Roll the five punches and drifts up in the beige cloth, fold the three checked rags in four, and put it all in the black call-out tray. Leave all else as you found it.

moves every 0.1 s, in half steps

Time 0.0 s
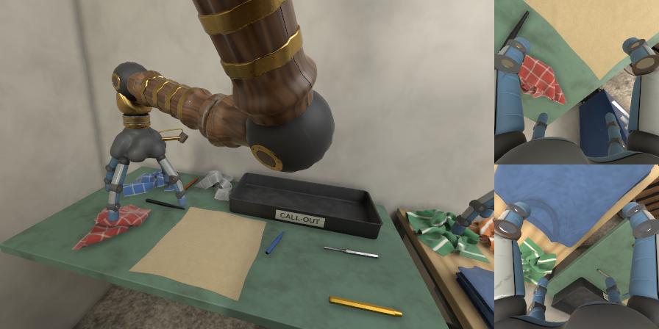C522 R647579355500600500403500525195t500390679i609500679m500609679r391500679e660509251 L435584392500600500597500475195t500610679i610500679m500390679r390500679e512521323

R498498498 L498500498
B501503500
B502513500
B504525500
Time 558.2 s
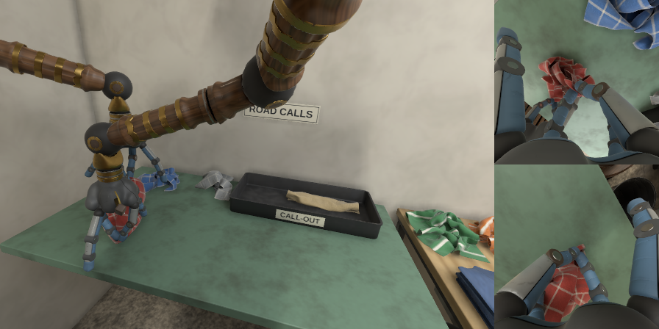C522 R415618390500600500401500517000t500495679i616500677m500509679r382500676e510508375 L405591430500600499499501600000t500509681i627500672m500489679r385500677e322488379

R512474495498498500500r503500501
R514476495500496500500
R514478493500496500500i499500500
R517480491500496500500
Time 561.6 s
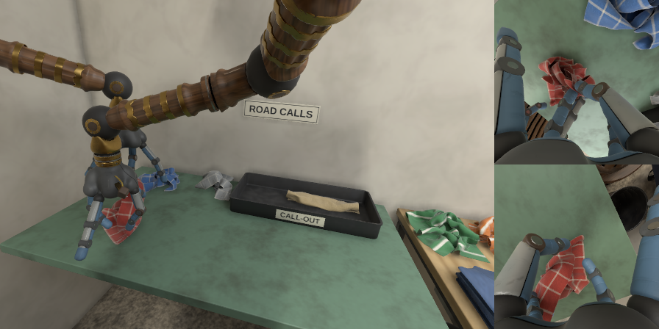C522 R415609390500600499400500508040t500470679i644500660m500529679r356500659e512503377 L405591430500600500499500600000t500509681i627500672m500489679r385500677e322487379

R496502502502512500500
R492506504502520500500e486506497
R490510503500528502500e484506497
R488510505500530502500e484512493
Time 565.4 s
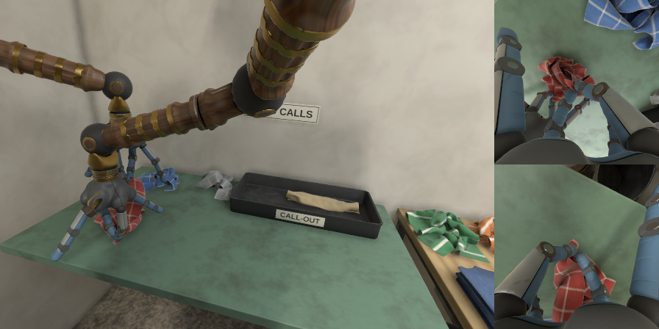C522 R410620394500600500421500561003t500488678i642500661m500511679r356500659e505512372 L405591430500600500499500600000t500509681i627500672m500489679r385500677e322488379

Rt500504501m500495500
Rt500504500m500495500
Rt500499500m500494502
R502504496t500503499m500494500
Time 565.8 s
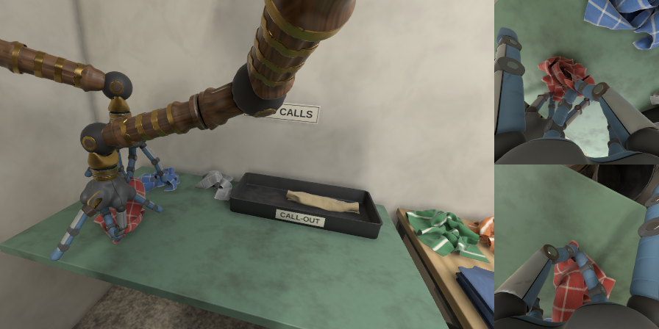C522 R410620394499600500421499561000t500488680i642500661m500507681r356500659e505512372 L405591430500600500499500600000t500509681i627500672m500489679r385500677e322488379

Rt500508496i502500498m500492494r501500500
R504506496t500513494i497500502m500489490r505500504
Ri494500505m500488491r509500507
Ri493500505r508500506
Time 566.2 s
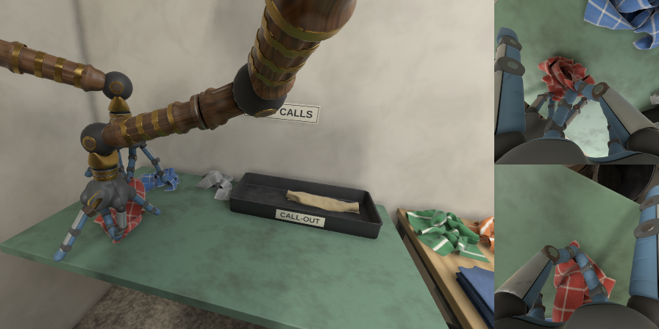C522 R410620393500600500421499561000t500491679i635500667m500510681r366500667e506512373 L406591430500600500499500600000t500509681i627500672m500489679r385500677e322488379

Ri495500504r505500504
Ri496500503r502500501
Rt500510495i494500504m500484491
Rt500512494i497500502m500481489
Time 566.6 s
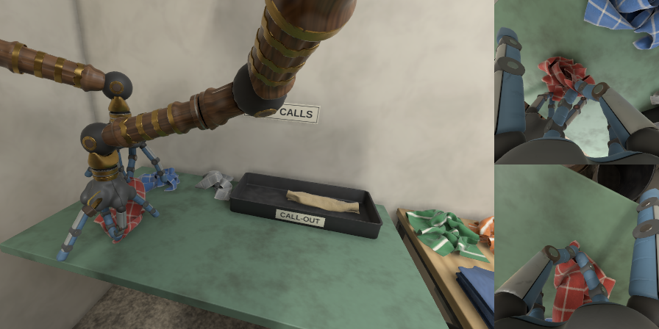C522 R410620393500600500421499561000t500491679i631500670m500510681r371500671e506512373 L406591430500600500499500600000t500509681i627500672m500489679r385500677e322488379

Rt500512493m500481488r504500502
Ri499500501m500480488r506500504
Rr507500504
Rr506500503
Ri501500500r502500501
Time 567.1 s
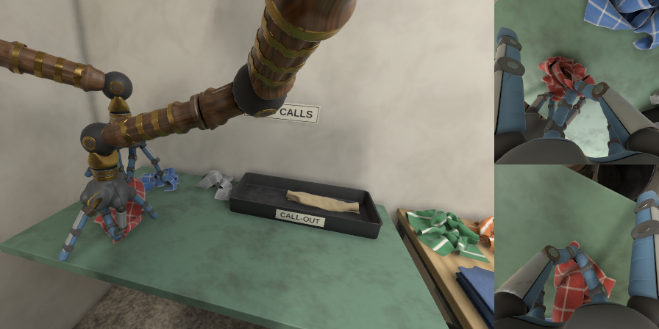C522 R410620393500600500421499561000t500492679i628500672m500510681r378500675e506512373 L406591430500600500499500600000t500509681i627500672m500489679r385500677e322488379

R502502498r503500501 L502498498
R502494494500498500500r503500501 L504494500
R503482488500496500500 L508490502502502500500
R503460486500494500500r504500501 L514482505502504500500
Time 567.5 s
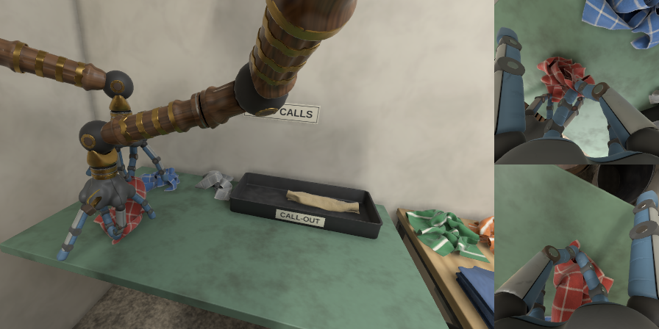C522 R410617392500600500419500559000t500492679i628500672m500510681r381500676e507512373 L406590431500600500500500600000t500509681i627500672m500489679r385500677e322487379

R503442484500492500500r503500501 L516474505500506500500
R503434484500494500500e509466517 L516468505500506500500
R503434486498494498500 L516468503
R503434488498492498500 L516466505500504500500
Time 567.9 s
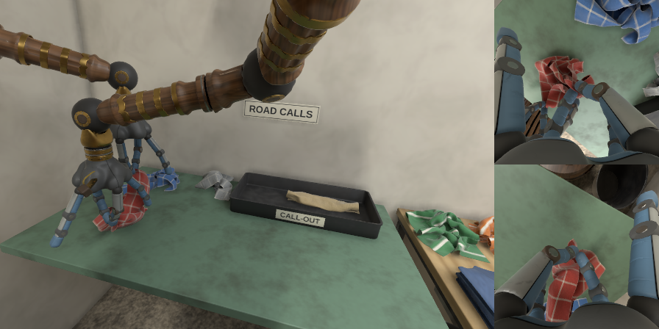C522 R410603389500600500416500554000t500492679i628500672m500510681r384500677e510505376 L410584433500600500504500600000t500509681i627500672m500489679r385500677e323484382

R501434488500490500500 L514464505500506500500
R501434488500490500500e505464514 L514462503500506500500
R501432490498490500500e501462514 L514458503500506500500
R503432490498490498500e501466512 L514456503500504500500
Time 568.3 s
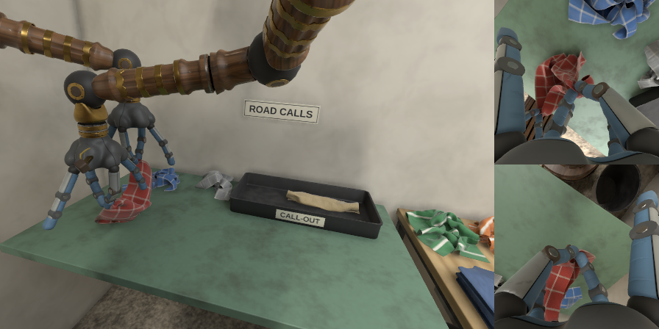C522 R410590388500600500413500549000t500492679i628500672m499511681r384500677e512498379 L412576434500600500508500600000t500509681i627500672m500489679r385500677e324480384

R501434490500490500500e501470510 L512454503500504500500
R501434490500492500500e501466510 L512454503500504500500
R502432492500494500500e499464510 L512454503500504500500
R502432492500492498500e497464510 L514454503500504500500
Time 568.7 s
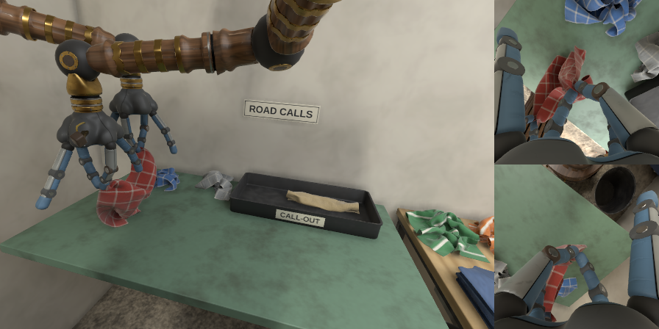C522 R410574386500600500409500542000t500492679i628500672m499511681r384500677e514490382 L415565435500600500511500599000t500509681i627500672m500489679r385500677e325474386

R500434492498492500500e498468508 L514452503500504500500
R500434492498494500500e498466508 L512452501500504500500
R500432492500494500500 L510452501500504500500
R500432492500494500500 L512452501500504500500
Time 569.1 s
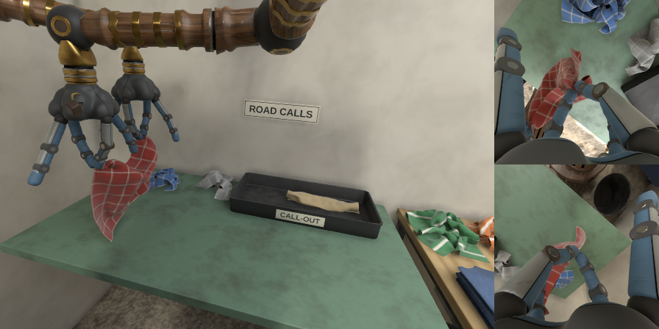C522 R410559385500600500407500537000t500492679i628500672m499510681r384500677e514482384 L417555436500600500515500599000t500509681i627500672m500489679r385500677e326469387

R502434492500494500500 L512452503e509470511
R502446492500494498500 L512462503500502500500e508476508
R500462494 L508474500
R500480496500498500500 L504484498500502500500
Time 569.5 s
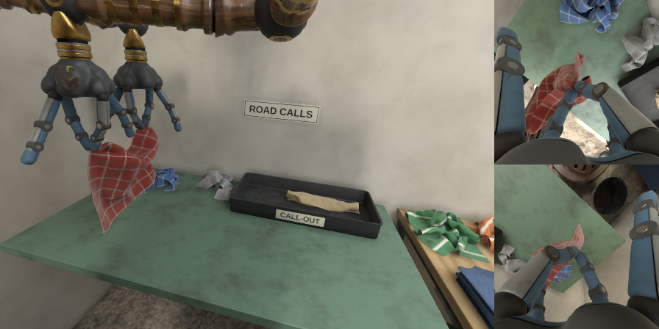C522 R410549384500600500406500534000t500492679i628500672m499510681r384500677e514476385 L419548437500600500516500599000t500509681i627500672m500489679r385500677e327463389

hold
R502498498
hold
hold
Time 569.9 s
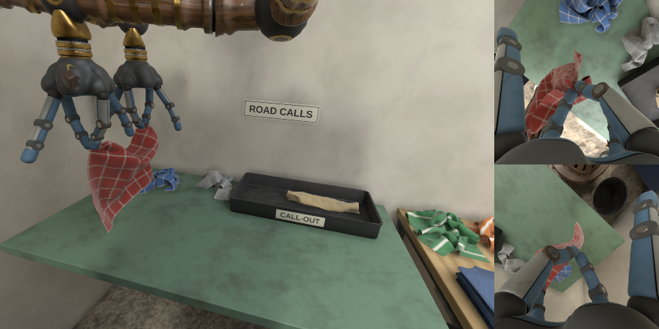C522 R410548384500600500406500534000t500492679i628500672m499510681r384500677e514476385 L419548437500600500517499599000t500509681i627500672m500489679r385500677e327463389

hold
hold
hold
hold
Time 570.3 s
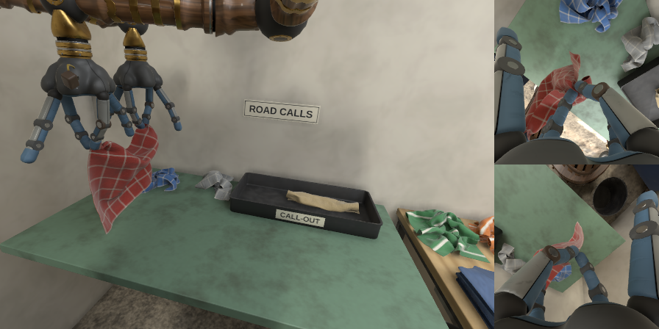C522 R410548384500600500406500534000t500492679i628500672m499510681r384500677e514476385 L419548437500600500517499599000t500509681i627500672m500489679r385500677e327463389

hold
hold
hold
hold
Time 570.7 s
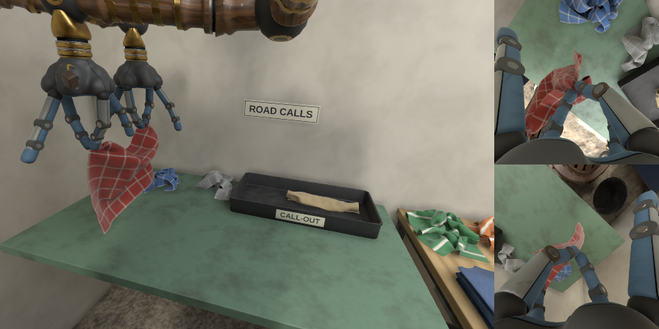C522 R410548384500600500406500534000t500492679i628500672m499510681r384500677e514476385 L419548437500600500517499599000t500509681i627500672m500489679r385500677e327463389

hold
hold
hold
hold
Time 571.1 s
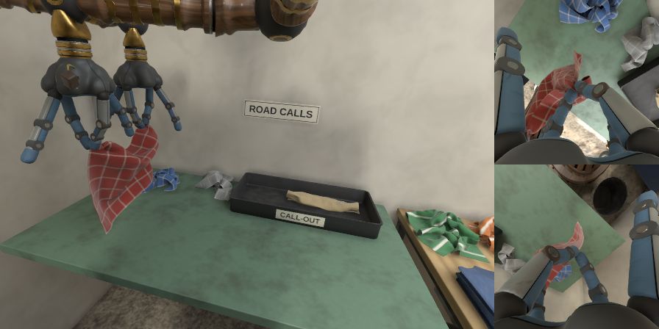C522 R410548384500600500406500534000t500492679i628500672m499510681r384500677e514476385 L419548437500600500517499599000t500509681i627500672m500489679r385500677e327463389

hold
hold
hold
hold
hold
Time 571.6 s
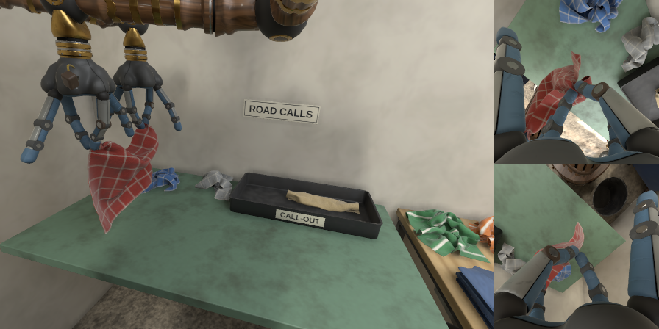C522 R410548384500600500406500534000t500492679i628500672m499510681r384500677e514476385 L419548437500600500517499599000t500509681i627500672m500489679r385500677e327463389

hold
hold
hold
L502500498
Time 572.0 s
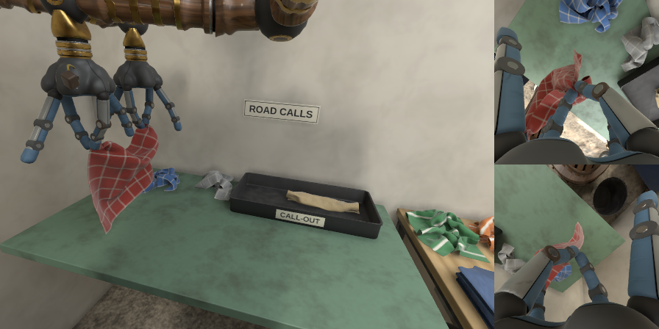C522 R410548384500600500406500534000t500492679i628500672m499510681r384500677e514476385 L419548437500600500517499599000t500509681i627500672m500489679r385500677e327463389

R502508496 L504510498
R504520496 L506522500
R510536495 L510538501
R516548493e510524497 L516552499
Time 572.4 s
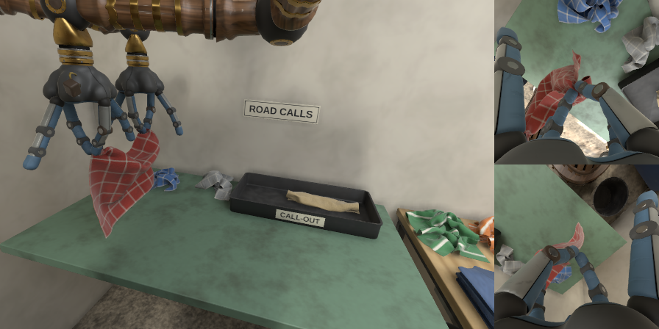C522 R411553384500600500406500534000t500492679i628500672m499510681r384500677e515478384 L420553438500600500517500599000t500509681i627500672m500489679r385500677e329466390

R521556491e516530495 L520558495500500502500
R523556491e514530495 L522554495
R527554489 L526554493500498500500
R531552490500500500500 L529550490
